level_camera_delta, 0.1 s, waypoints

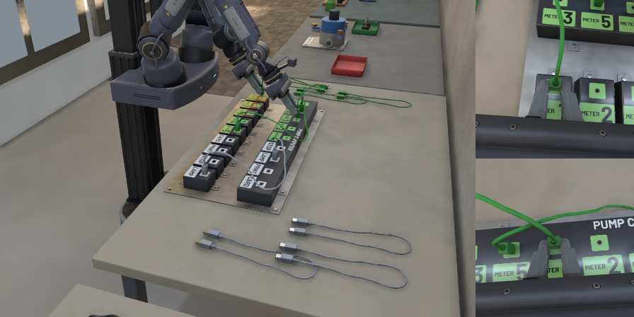R 186 672 1470, 55 81 -19, -33 0 -94, 15. L 78 672 1655, 56 81 -19, -32 0 -95, 15. Base. Camera 754, 0 50 86, 100 0 0

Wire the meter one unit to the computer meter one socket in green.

R500508501500500500485 L501508501500500500485 B500501500
